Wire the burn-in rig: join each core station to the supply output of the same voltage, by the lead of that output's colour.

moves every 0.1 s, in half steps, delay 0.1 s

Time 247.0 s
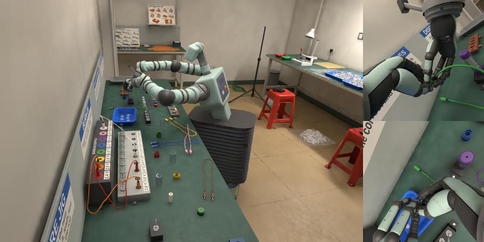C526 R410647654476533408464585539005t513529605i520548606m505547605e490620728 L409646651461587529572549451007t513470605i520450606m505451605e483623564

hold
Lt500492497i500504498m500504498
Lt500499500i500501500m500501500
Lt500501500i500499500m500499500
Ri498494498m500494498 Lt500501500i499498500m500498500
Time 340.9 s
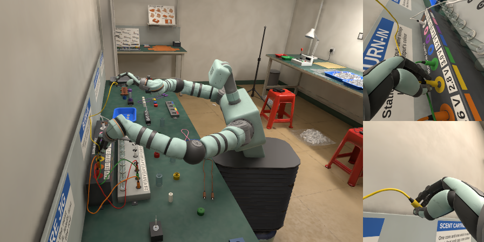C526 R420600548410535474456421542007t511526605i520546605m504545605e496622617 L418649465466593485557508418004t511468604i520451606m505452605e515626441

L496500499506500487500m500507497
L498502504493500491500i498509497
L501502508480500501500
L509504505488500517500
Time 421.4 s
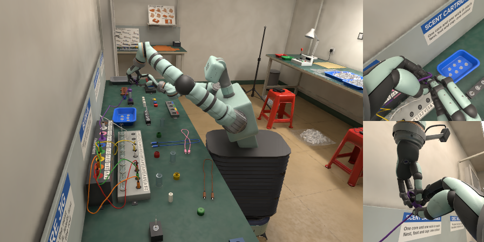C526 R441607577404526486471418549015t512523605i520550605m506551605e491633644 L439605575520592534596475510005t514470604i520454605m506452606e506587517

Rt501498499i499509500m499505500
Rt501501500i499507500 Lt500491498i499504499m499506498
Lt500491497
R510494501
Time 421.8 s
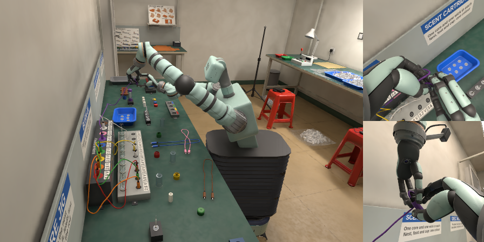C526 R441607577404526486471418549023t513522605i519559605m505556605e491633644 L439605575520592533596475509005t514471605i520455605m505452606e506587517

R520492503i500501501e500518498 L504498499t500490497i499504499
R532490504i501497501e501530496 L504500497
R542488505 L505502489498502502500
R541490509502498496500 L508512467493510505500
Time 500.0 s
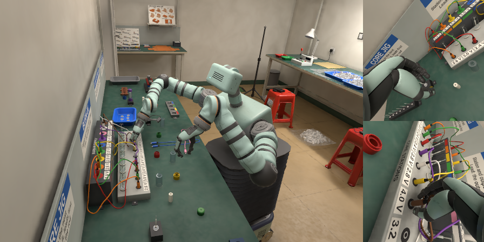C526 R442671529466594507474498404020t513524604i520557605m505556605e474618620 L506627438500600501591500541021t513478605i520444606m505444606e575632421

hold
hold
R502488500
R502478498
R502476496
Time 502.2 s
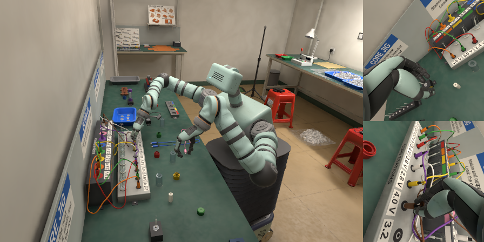C526 R442667528466594507474498404003t512526605i520543606m505540606e474616620 L506627438500600501591499541021t513478605i520444606m505444606e575632421

Rt502517495i498493497m499496496
Rm499495497
R500502502i498493497
R500506502
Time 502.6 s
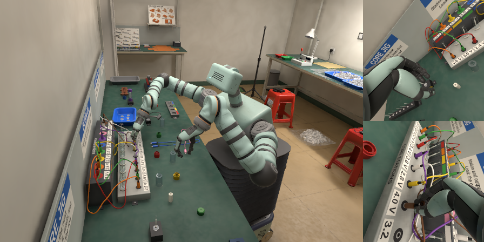C526 R442667528466594507474498404000t511529605i520542605m505541605e474616620 L506627438500600501591500541021t513478605i520444606m505444606e575632421

hold
R500506502
hold
hold
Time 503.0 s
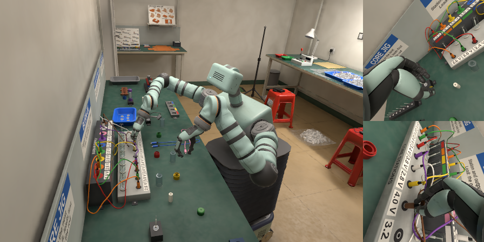C526 R442667528466594507474497404000t511529605i521541605m505541605e474616620 L506627438500600501591500541021t513478605i520444606m505444606e575632421

R496508503
R494512503
R495518505
R495522507
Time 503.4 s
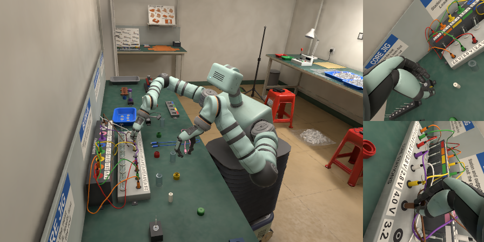C526 R442667528466594506474497404000t511529605i521541605m505541605e474616620 L507627438500600501591500541021t513478605i520444606m505444606e575632421

R491524507
R487528506
R490526503
R496524503502500500500
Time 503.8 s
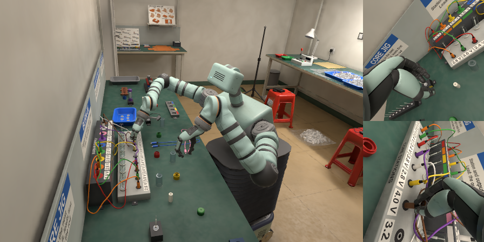C526 R441668528466594506474497404000t510529605i521540605m505540604e474617620 L507627438500600501591500541021t513478605i520444606m505444606e575633421

R499526508
R500526512
R498528516
R494530519
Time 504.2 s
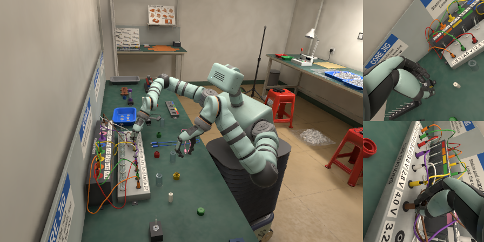C526 R442669528466594506474496404000t510530605i521541605m505541605e474618620 L507627438500600501591500541021t513478605i520444606m505444606e575633421

R490524515t504510498i497494498m500497499
R489524509t504508498
R491524507
R495520505
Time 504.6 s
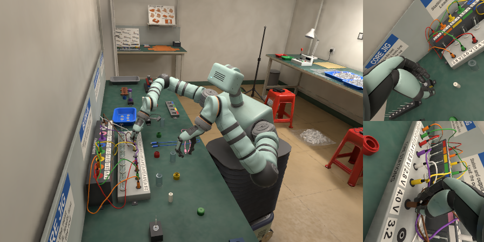C526 R441670529466594506474497403001t510530604i523547607m505542605e474618620 L507627438500600501591500541021t513478605i520444606m505444606e575633421

R499502504t503511497i496489496m500497499
R504488502
R506482503t503513496i496488496m500496499
R506476501
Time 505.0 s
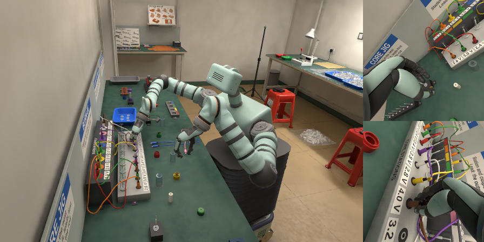C526 R441671528466594507474497404001t511530605i522547607m505541604e474618620 L506627438500600501591499541021t513478605i520444606m505444606e575632421

R506478499e501486494
R506482499
R506486501t503513496m499495498
R504490502t502511497i498493498m499496499
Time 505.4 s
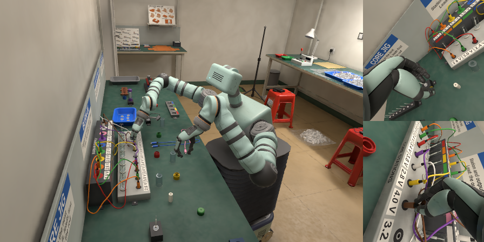C526 R441668528466594507474497404000t511531605i521542605m506541605e474615620 L506627438500600501591500541021t513478605i520444606m505444606e576632421

Rt502509497i498495498m499497499
Rt502511497i498494498m499496498
hold
Rt502507497i499499499m500501499
Rt502497499i500508500m500511500
Rt501490499i499514500m500517500
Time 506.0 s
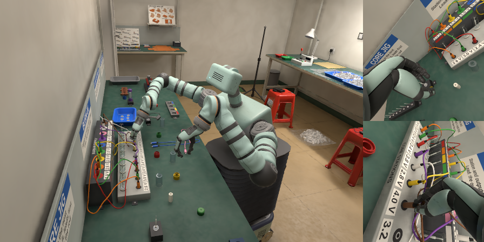C526 R441667528466594507474497404001t512530604i521544606m506543605e474615620 L506627438500600501591500541021t513478605i520444606m505444606e576632421

Rt501489500i499516499m500516501
Rt500491500
Rt500496500i500505500m500503500
Rt500499500i500501500
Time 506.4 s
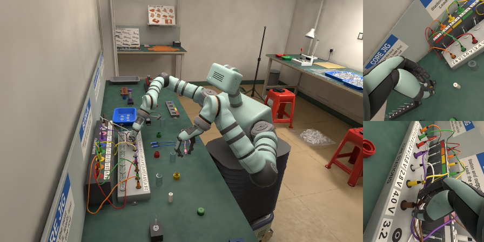C526 R442667528466594507474497404026t512520604i520559605m506559605e474615620 L506627438500600501591500541021t513478605i520444606m505444606e575632421

hold
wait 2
R504494501
R506488501
R510474501
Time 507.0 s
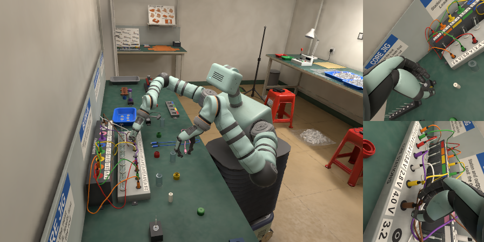C526 R442666528466594507474497404026t513520604i520559605m506558605e475615620 L506627438500600501591500541021t513478605i520444606m505444606e575632421

R514458500
R524438499
R534420500
R544406504
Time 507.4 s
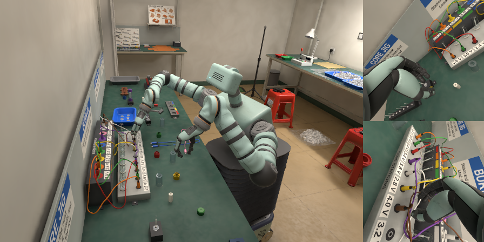C526 R447653528466594507474497404026t513520604i520559605m506558605e476610621 L506627438500600501591500541021t513478605i520444606m505444606e575632421

R550398506
R551396509
R550404506
R538426505
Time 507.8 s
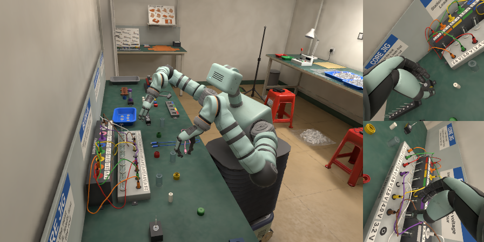C526 R457632529466594507474497404026t513520604i520559605m506558605e480601622 L506627438500600501591500541021t513478605i520444606m505444606e575632421

R526452503e509478495
R512476504e505486495
R504490502
hold
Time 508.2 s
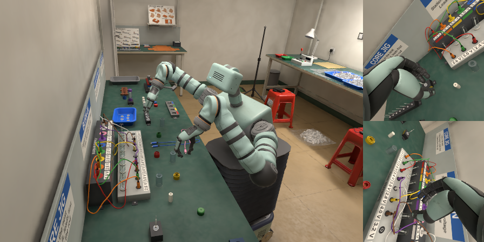C526 R461625530466594507474497404026t513520604i520559605m506558605e482598622 L506627438500600501591500541021t513478605i520444606m505444606e575632421

hold
R502498500
Le502498498
Le517480496
Le531464494
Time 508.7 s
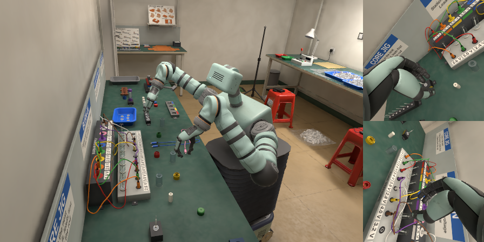C526 R461626529466594507474498404026t513520604i520559605m506558605e482598622 L506627438500600500591499541021t513478605i520444606m505444606e578630420

Le533456496
Le534454498
Le532452502
L502496500500500502500e526460503
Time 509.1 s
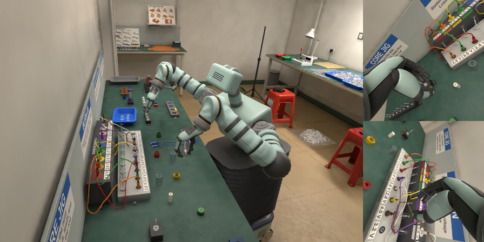C526 R461626529466594507474497404026t513520604i520559605m506558605e482598622 L506627438501600500591499541021t513478605i520444606m505444606e586619420

Le514480502
hold
hold
hold
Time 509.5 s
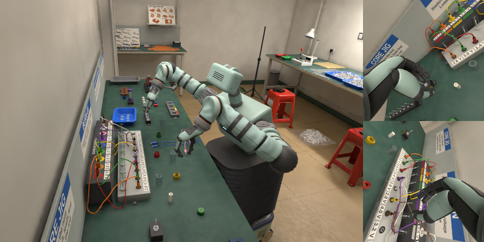C526 R461626529466594507474498404026t513520604i520559605m506558605e482598622 L506627438500600500591500541021t513478605i520444606m505444606e589616420

hold
B497500499
B488500494
B475500486
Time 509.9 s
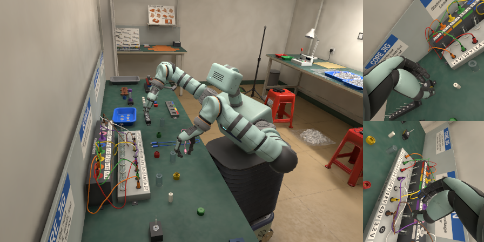C526 R461626531466594507473498404026t513520604i520559605m506558605e484598624 L506628439500600501591500541021t513478605i520444606m505444606e590616421

B462501479
B451501474
B444501470
B440501468
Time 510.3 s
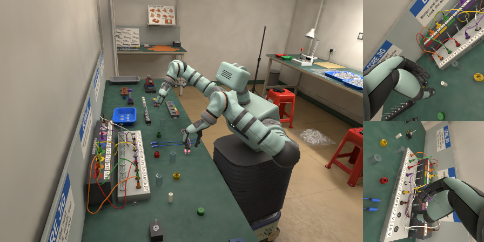C526 R479625552466594510466497406026t513520604i520559605m506558605e508598642 L517626457500600500594500533021t513478605i520444606m505444606e597616432

B441501468
B445501470
B452501474
B461501480
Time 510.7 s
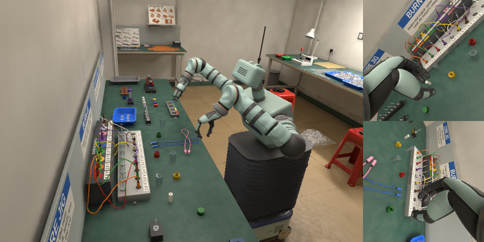C526 R501625574467594512457497410026t513520604i520559605m506558605e537598661 L529626476500600500597500525021t513478605i520444606m505444606e607616444

B474500486
B488500493
L494502499
hold
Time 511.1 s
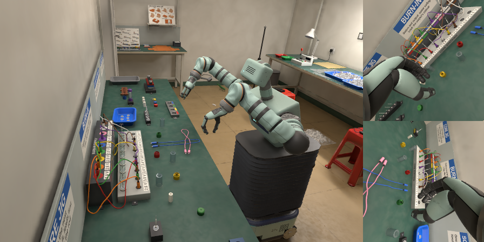C526 R507626580468594513455497411026t513520604i520559605m506558605e546598665 L533627481500600500598500522021t513478605i520444606m505444606e610616447

hold
hold
hold
hold
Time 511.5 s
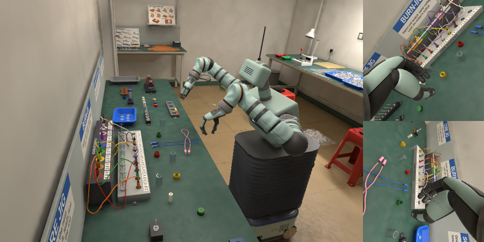C526 R507625580468594513455497411026t513520604i520559605m506558605e546598666 L533627481500600500598500522021t513478605i520444606m505444606e610616447

hold
hold
hold
R502496502497506496500t500498500i500502500m500502500 L501502508
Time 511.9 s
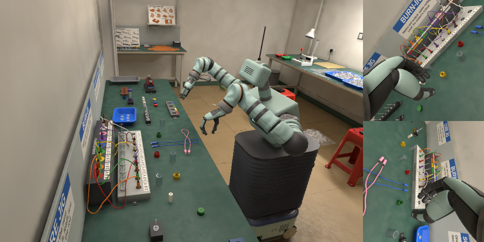C526 R506626579468594514455498411026t513520604i520559605m506558605e546598666 L533627481500600500598500522021t513478605i520444606m505444606e610616447

R498498502493516489500 L496510518500502500500
R492502499490526483500 L486520528500504500500
R488502498487536476500 L481530538498504500500
R486502500483542472500 L480534544498504500500
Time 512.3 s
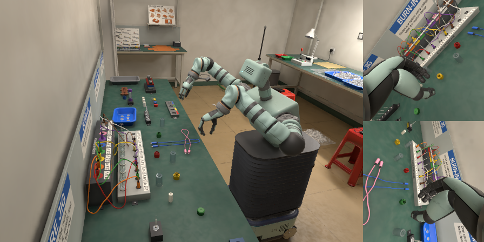C526 R505627579483598511439498421030t512518604i520561605m506560605e545597664 L530632487500600500598500520021t513478605i520444606m505444606e606618448

R486502502481546471500 L480536546500504500500
R486502502481546471500 L480536548500504502500
R486504502482544469500 L480536548498506502500
R488504502480544469500 L478536548498506500500
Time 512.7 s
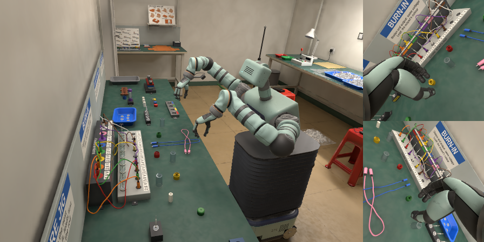C526 R502628579508600499416506447030t512518604i520561605m506560605e544596661 L525641497500600498599500516021t513478605i520444606m505444606e598622451

R488504502481546471500 L478536546500504500500
R488504502481546471500 L480538546500504500500
R488504502482546469500 L480538546500506500500
R488504502482544469500 L480536548500506500500
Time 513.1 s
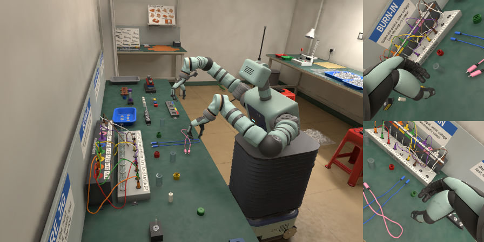C526 R500629579528594478405522477030t512518604i520561605m506560605e544596660 L520650507501600498599500513021t513478605i520444606m505444606e589626456

R488506502481544471500 L480536548500504502500
R490506503481546471500e499496494 L478536546498504502500
R490506503482546469500 L478536546498506500500
R492504503483542472500 L482536544500506500500
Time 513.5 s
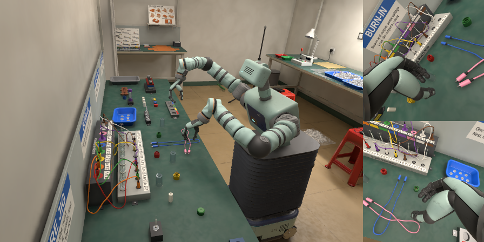C526 R497631578536581454410543505030t512518604i520561605m506560605e544596660 L514659517501600497600500509021t513478605i520444606m505444606e581631462

R492504503485538474500 L483532540500504502500
R496502501488530480500 L486522530
R498500500492520487500 L494512519500502500500
L499504510
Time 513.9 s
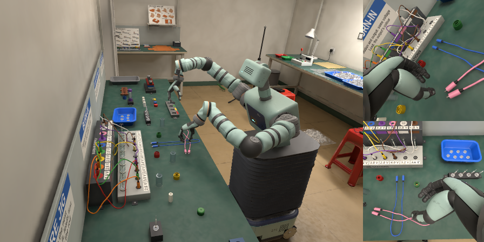C526 R495632578536570438421558520030t512518604i520561605m506560605e544596660 L511665524501600496600500507021t513478605i520444606m505444606e577635467

R502498500500502500500
hold
hold
R504496499500500500500 L502498516
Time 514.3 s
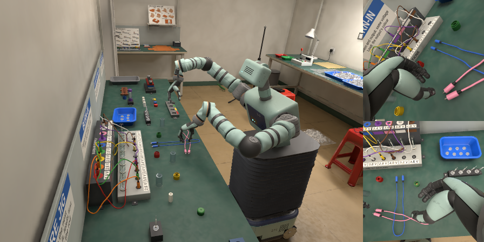C526 R495632578536570438421558521030t512518604i520561605m506560605e544596661 L511665525500600496600500507021t513478605i520444606m505444606e576635467

L502500534502500500500
L502510545504502501500
L502522547504502502500e480528528
L502534533
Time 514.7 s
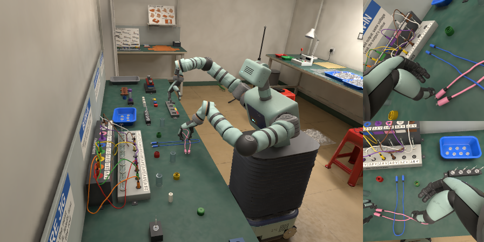C526 R495632578536570438422558521030t512518604i520561605m506560605e544596660 L510668534500600498600500506021t513478605i520444606m505444606e572637472

L502540514502500500500
L503538504
L504536501
L502534498
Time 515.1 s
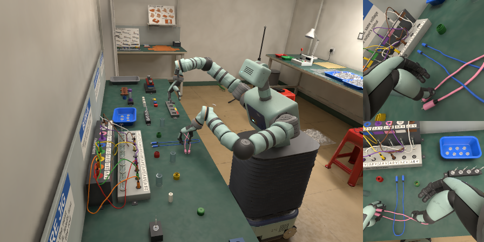C526 R495632578536570438422558521030t512518604i520561605m506560605e544596660 L510677536500600499600500506021t513478605i520444606m505444606e572643474

L502530498
L502522500
L502512500
L502504498
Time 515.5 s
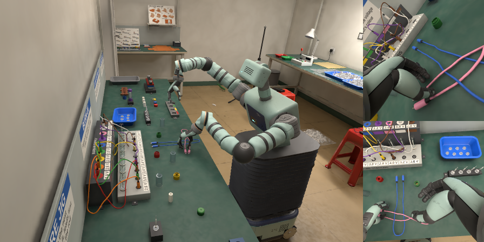C526 R495632578536570438422558521030t512518604i520561605m506560605e544596660 L510683536500600499600500506021t513478605i520444606m505444606e573647474

hold
hold
Lt500496500i500505500m500504500
Lt500494500i500507500m500506500
Lt500494499i500508499
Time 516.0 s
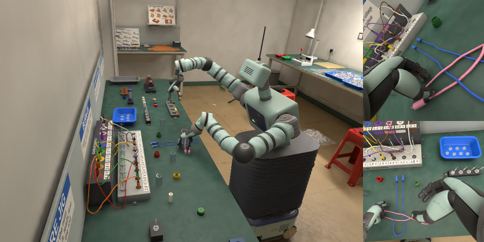C526 R495632578536570438422558521030t512518604i520561605m506560605e544596660 L510683535500600499600500506017t513476605i520446606m505446606e573647473

Lt500494499i500508499m500506499
Lt500495500i500507500m500506500
Li500505500m500505500
Lt500496500i499507499m500505500
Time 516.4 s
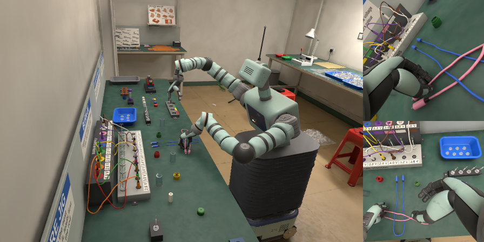C526 R495632578536570438422558521030t512518604i520561605m506560605e544596660 L510683535500600499600500506003t513470605i521455606m505453606e573647473

Lt500495500i499506498m500506500
Lt500494499m500501499
Lt500495498i499503499m500503498
Lt500490497i498505498m500505497
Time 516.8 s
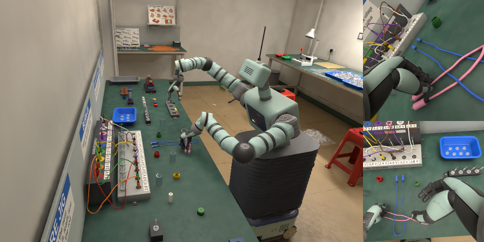C526 R495632578536570438422558521030t512518604i520561605m506560605e544596660 L510683536500600499600500506000t513469606i521458605m505455606e573647473

Lt500492498i498504499m500504499
hold
hold
hold
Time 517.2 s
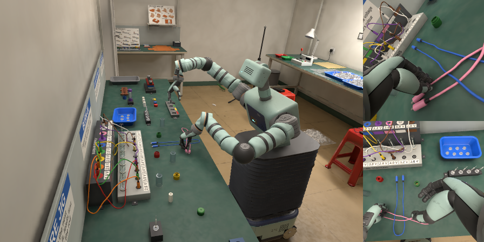C526 R495632578536570438422558521030t512518604i520561605m506560605e544596660 L510683536500600499600500506000t513469605i520458606m506457606e573647473

L502496500i499505498m500503498
L502492500
L498490504
L491490505m499503499
